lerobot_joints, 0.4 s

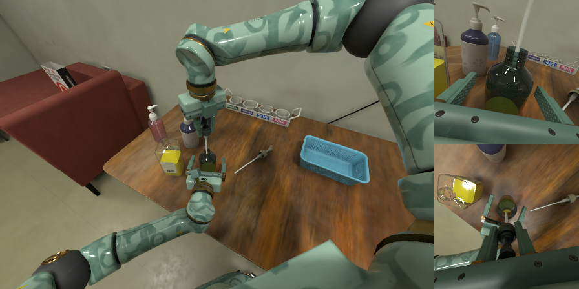R joints 123 26 -112 97 -98 91 -151, 504 -112 235, 0 0 -100, 15 -99 0, 29. L joints 49 7 -90 89 -27 -70 -69, 512 -117 73, 90 -42 -13, -42 -91 -2, 104. Torso joints 271. Base. Head -20 48. Camera 168 -27 554, 63 -23 -74, -34 -94 0
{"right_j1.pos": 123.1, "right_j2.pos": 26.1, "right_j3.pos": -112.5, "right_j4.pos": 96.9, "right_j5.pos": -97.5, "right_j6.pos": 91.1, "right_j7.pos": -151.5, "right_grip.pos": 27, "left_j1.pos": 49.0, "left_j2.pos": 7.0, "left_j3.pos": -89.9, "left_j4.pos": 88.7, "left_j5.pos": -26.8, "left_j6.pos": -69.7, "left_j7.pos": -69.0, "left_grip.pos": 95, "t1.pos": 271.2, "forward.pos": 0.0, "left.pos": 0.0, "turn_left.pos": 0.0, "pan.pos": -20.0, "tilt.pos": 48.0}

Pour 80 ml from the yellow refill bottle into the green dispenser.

{"right_j1.pos": 127.4, "right_j2.pos": 25.7, "right_j3.pos": -111.4, "right_j4.pos": 94.8, "right_j5.pos": -95.0, "right_j6.pos": 96.0, "right_j7.pos": -155.6, "right_grip.pos": 22, "left_j1.pos": 45.5, "left_j2.pos": 16.0, "left_j3.pos": -91.5, "left_j4.pos": 103.3, "left_j5.pos": -26.9, "left_j6.pos": -76.2, "left_j7.pos": -69.9, "left_grip.pos": 95, "t1.pos": 271.9, "forward.pos": 0.0, "left.pos": 0.0, "turn_left.pos": 0.0, "pan.pos": -19.9, "tilt.pos": 47.9}
